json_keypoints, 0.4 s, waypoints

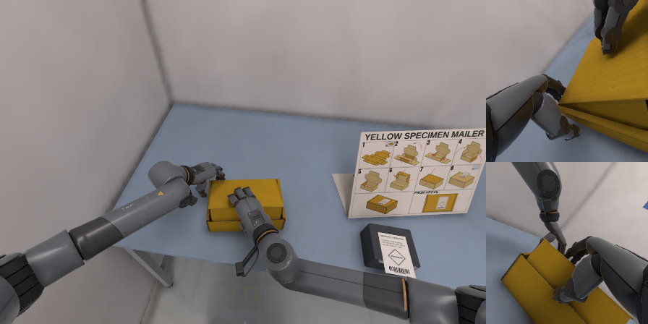R 463 13 893, 54 23 -81, 74 34 58, 66, tips 17 6 124, 27 89 125, 6 87 124, -16 87 121. L 583 109 841, 11 -10 -99, -74 65 -15, 60, tips 16 -8 124, 27 -84 124, 6 -85 125, -16 -85 121. Base. Head 0 50. Camera 127 1 1518, 64 0 -77, 0 -100 0
{"right": {"points": [399.2, -14.9, 990.6, 431.7, -1.2, 868.1, 495.2, 27.6, 918.3], "thumb": [16.9, 5.8, 123.5], "index": [27.4, 89.3, 124.8], "middle": [5.6, 87.2, 124.5], "ring": [-16.2, 87.3, 121.2]}, "left": {"points": [569.9, 120.9, 959.9, 553.8, 135.0, 835.3, 613.0, 83.2, 847.2], "thumb": [16.3, -8.5, 123.5], "index": [27.0, -84.0, 124.4], "middle": [5.6, -85.0, 124.6], "ring": [-16.0, -85.3, 120.9]}, "base": [0.0, 0.0, 0.000], "head": [0.001, 0.872]}

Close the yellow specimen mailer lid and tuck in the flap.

{"right": {"points": [395.3, -15.3, 977.7, 421.2, -5.2, 853.5, 486.4, 24.5, 898.4], "thumb": [16.6, 5.3, 123.4], "index": [27.6, 86.4, 125.1], "middle": [5.6, 87.6, 124.5], "ring": [-16.1, 87.7, 121.2]}, "left": {"points": [570.1, 120.8, 959.9, 554.3, 134.7, 835.4, 612.9, 83.4, 847.1], "thumb": [16.4, -8.6, 123.5], "index": [27.0, -82.5, 125.3], "ring": [-15.9, -85.4, 120.9]}}
